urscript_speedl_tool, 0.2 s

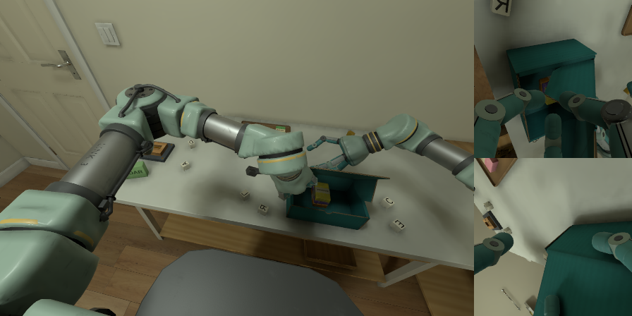R 264 461 442, -75 65 15, 19 41 -89, 89, tips 0 -53 147, 46 26 147, -46 25 147. L 159 418 320, 37 85 37, -34 -25 91, 19, tips 0 16 147, 15 -9 147, -15 -9 147. Base. Camera 1373, 0 70 71, 100 0 0

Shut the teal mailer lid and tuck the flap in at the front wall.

speedl(in_tool([-0.001, -0.002, -0.001, 0.00, 0.00, 0.00]), a=5) # right
rq_move(92) # right
set_thumb([0.000, 0.000, 0.000]) # right
set_index([0.000, 0.000, 0.000]) # right
set_middle([0.000, 0.005, 0.000]) # right
speedl(in_tool([0.015, -0.111, -0.120, 0.49, 0.26, 0.37]), a=5) # left
rq_move(235) # left
set_thumb([0.000, -0.014, 0.001]) # left
set_index([-0.012, 0.008, 0.001]) # left
set_middle([0.012, 0.006, 0.001]) # left
set_base([0.000, 0.000, 0.00])
